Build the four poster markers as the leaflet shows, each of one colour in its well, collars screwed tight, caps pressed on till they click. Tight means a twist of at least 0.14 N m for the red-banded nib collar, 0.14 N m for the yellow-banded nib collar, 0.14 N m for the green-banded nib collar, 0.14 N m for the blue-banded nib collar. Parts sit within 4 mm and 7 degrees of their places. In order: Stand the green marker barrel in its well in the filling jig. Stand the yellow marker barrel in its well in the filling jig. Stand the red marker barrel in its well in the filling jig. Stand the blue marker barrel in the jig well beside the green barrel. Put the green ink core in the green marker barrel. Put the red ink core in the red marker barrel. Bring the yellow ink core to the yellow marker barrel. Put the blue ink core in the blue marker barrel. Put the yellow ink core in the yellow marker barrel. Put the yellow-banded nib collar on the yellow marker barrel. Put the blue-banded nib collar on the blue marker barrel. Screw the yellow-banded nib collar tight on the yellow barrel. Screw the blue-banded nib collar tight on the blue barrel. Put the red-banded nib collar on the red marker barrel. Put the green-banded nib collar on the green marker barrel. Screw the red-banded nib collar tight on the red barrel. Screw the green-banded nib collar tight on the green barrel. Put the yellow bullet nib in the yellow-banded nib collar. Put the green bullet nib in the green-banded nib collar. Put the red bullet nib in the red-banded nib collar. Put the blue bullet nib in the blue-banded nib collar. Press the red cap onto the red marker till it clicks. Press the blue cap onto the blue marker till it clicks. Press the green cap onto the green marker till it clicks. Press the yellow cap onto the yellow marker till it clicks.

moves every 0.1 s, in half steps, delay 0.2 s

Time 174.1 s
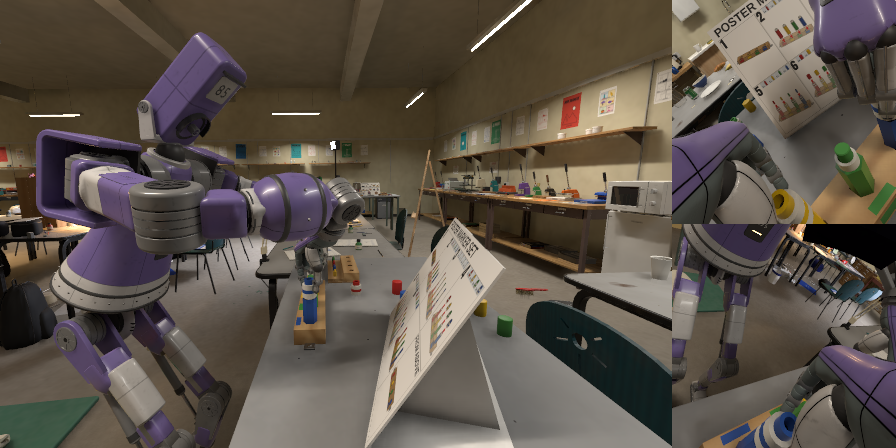C508 R483559413500600501432499573019t515523624i515571626m506543574r490540566e441512359 L482559452500600499402500518019t515477624i515429626m506456574r490460566e460523532

Rt500499500i500497499 Lt500498499i500504499
R500500500498516500500t501506499i501492498m500500499r500500499e494494489 L498502500502516500500t501490498i501509497m500500499r500500499
R502502500498556500500t501514496i502486496m500500497r500500497 L500502500502556500500t502483496i503515495m500500497r500500497e483478554
R500502498498590500500t501518495i502484495 L500502500500590500500t502481495i503516495
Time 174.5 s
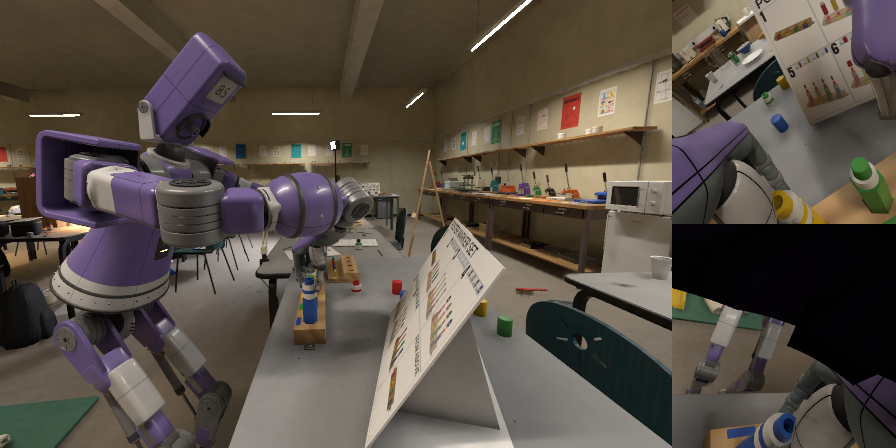C508 R483559413500600501418499558016t515524625i515567626m506543574r490540566e445511364 L482558452500600499400500497016t515476625i515433626m506456574r490460566e462525526

R498500498500602500500m500500497r500500497 L498500500500604500500t501480495i502516495m500500497r500500497
R500500498500604498500t503517496i503483495m500500497r500500497e433500424 L498500500500606500500t501481495m500500497r500500497
R502500498502604500500m500500497 L502500500498604500500i502517495m500500497
R502500498502600500500m500500497r500501497 L502500502498600500500t501482495m500500497r500500497e487464529
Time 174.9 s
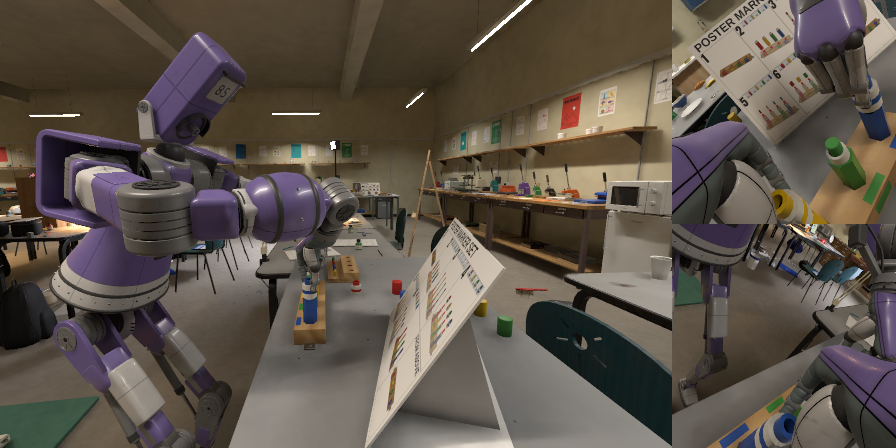C508 R483559413499600499461501592014t514526624i515566625m506543571r490540563e436512352 L482559452500600501414500550014t516475624i516434625m506456571r490460563e457520540

R500500498502596500500 L502500502498596500500
R500500500500592498500m500500497r500501497 L504500499498592500500t500482495m500500497r500499497
R500500500500588498500 L502500498498588500500
R500500500502590498500m500500497r500501498 L502500500498590500500m500500497
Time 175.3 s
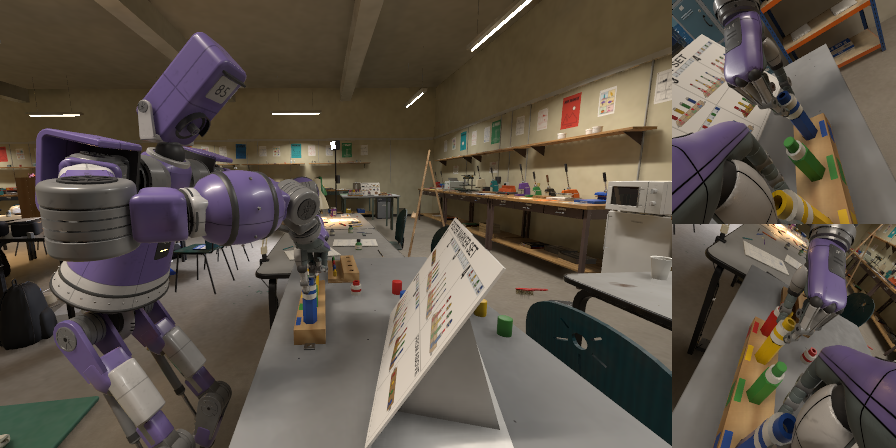C508 R483559412499600499534501594014t515526624i516566625m506544567r490541559e423510340 L482559452501600501471500596014t516475624i515434625m506456567r490460559e454513546

R500500500500592500500 L502500500500592502500t499482495m500499498r500499499
R500500500500594500500 L500502498500598502500
R500500500500598498500m500501499r500501499 L500500498500600500500e543498420
R500500500500602498500 L500500498500604500500e542486414
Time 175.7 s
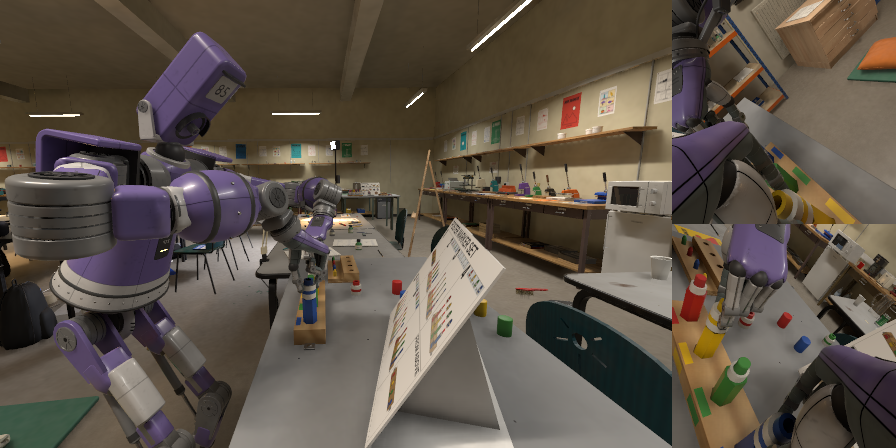C508 R483559413499600500585501553014t515526624i516566625m506544564r490542556e420509338 L482559452501600500536500593014t516474624i515434625m506456564r490458557e459515538

R500500502498604500500 L500500498502606500500
R500500502498604500500 L502500498502604500500e531482408
R500500502498586500500e560506565 L500500498502586500500
R500500500496544499500 L500500498502546500500
